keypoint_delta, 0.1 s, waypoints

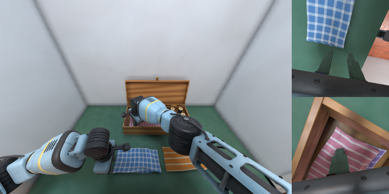R -76 577 423, -14 99 0, -63 -9 77, 0. L -158 521 160, 0 100 0, 0 0 -100, 34. Base. Head 0 38. Camera 608, 0 62 79, 100 0 0

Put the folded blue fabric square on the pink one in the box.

R504490500524503474480497526 L501499500499501496499501505 B500500500 E499500
